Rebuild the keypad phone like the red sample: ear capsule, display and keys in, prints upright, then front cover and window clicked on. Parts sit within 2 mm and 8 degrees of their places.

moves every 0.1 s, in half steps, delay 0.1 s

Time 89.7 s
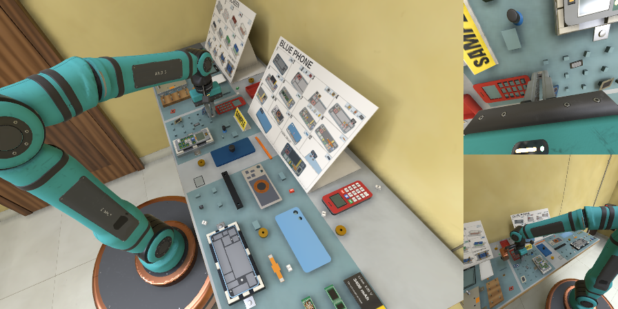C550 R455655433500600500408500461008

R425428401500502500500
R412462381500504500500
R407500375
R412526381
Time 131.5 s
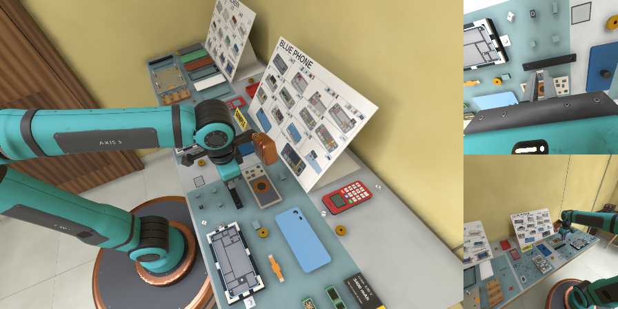C550 R475641343500600499462501592012

R426498611
R427500610
R427500610
R427500610501502502500
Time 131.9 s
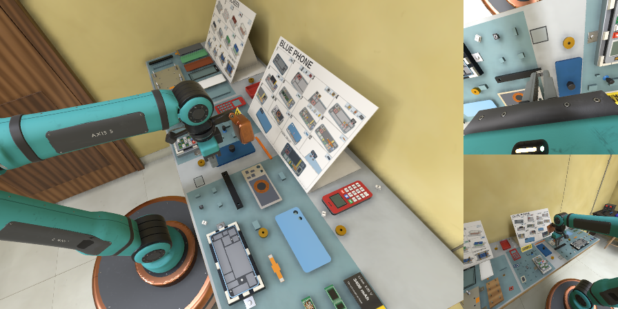C550 R462641362501600499462501593012

R427500610
R427500610
R427504610
R425518614
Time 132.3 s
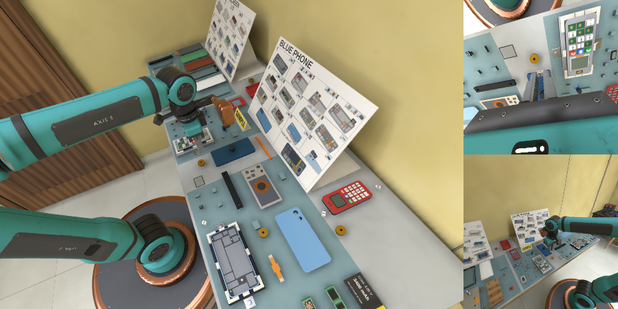C550 R449641381501600499463502593012

R427534613
R443552587
R464560554
R484548523
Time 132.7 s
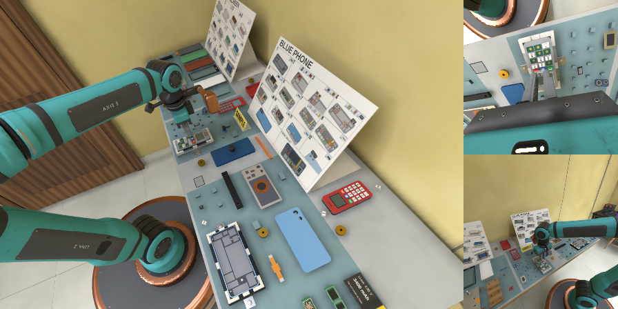C550 R437646400501600499463502593012

R493528507
R497510502
hold
hold
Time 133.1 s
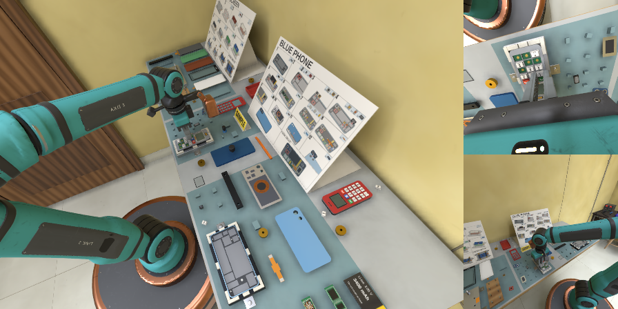C550 R435652403500600499463501593012

hold
hold
R498498501500500500505
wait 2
R499498498
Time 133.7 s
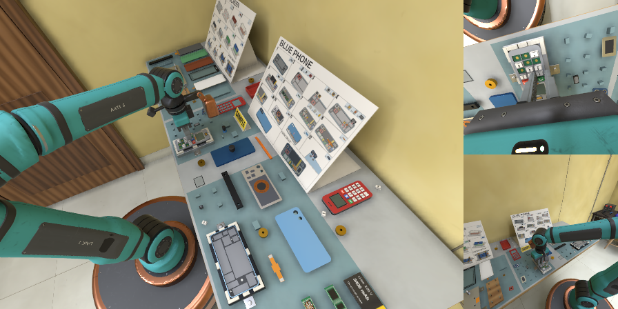C550 R435652403500600499463501593017

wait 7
R497498499
hold
hold
R506470491500502500500
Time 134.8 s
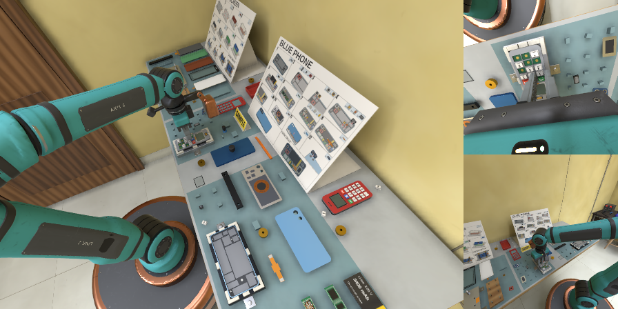C550 R435652403500600499463500593017

R517444479500504500500
R544434451502510499500
R568446422500516500500
R586468403500524500500
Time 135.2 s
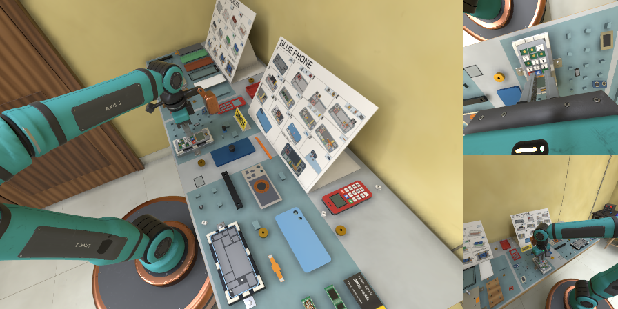C550 R438645399500600500465500594017

R592484396499528498500
R594496397499532498500
R594498397499532498500
R594498397499534498500
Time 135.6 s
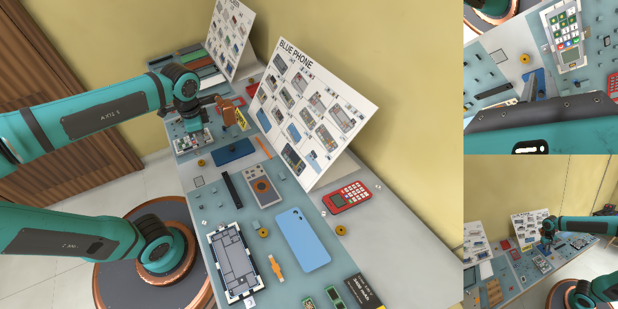C550 R454641382499600501481499598017

R595500394496536498500
R598500392496538498500
R604500390496538498500
R609500387496536498500
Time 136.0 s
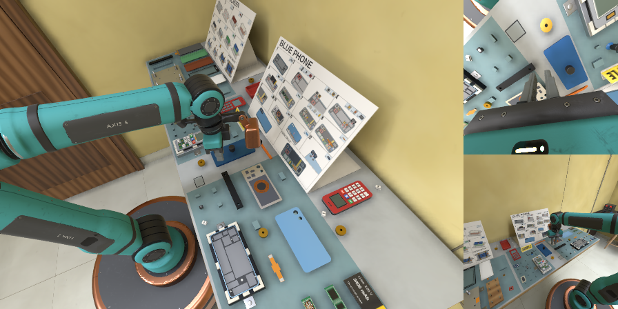C550 R471641364499600501503499600017

R615500388496532498500
R617500388497528499500
R622500395499520498500
R627500399499514498500
